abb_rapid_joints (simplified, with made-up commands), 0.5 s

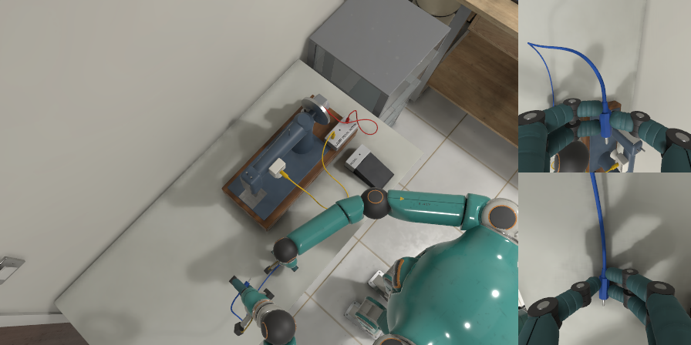R joints 102 -4 -68 50 74 -88 79, 454 199 821, 0 0 -100, 100 -10 0, 5, tips 0 -13 145, 12 9 146, -12 10 146. L joints 76 106 -22 119 -82 84 41, 469 356 1150, 56 -2 -83, 83 -2 56, 6, tips 0 13 129, 12 -10 130, -12 -10 130. Torso joints 432. Base. Camera 355 323 2295, 24 -20 -95, -75 -66 -6
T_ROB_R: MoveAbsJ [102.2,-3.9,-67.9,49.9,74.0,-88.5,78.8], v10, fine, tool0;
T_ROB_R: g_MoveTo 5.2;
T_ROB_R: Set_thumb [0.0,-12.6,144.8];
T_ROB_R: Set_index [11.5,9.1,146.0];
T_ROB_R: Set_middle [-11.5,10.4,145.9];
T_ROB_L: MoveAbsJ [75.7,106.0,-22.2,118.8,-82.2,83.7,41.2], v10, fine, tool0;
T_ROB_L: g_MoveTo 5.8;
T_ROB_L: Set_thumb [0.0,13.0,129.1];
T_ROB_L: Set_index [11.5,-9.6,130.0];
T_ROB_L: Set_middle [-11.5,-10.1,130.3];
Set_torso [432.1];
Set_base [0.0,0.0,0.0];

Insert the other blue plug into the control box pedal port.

T_ROB_R: MoveAbsJ [102.7,-1.5,-68.7,53.7,75.7,-87.0,79.8], v40, fine, tool0;
T_ROB_R: g_MoveTo 0.0;
T_ROB_R: Set_thumb [0.0,1.2,138.7];
T_ROB_R: Set_index [11.5,-0.2,141.7];
T_ROB_R: Set_middle [-11.5,0.9,141.6];
T_ROB_L: MoveAbsJ [75.8,106.0,-21.9,118.7,-82.1,83.4,40.0], v10, fine, tool0;
T_ROB_L: g_MoveTo 0.0;
T_ROB_L: Set_thumb [0.0,4.1,124.1];
T_ROB_L: Set_index [11.5,-3.1,127.1];
T_ROB_L: Set_middle [-11.5,-2.4,126.4];
Set_base [0.1,0.1,0.0];
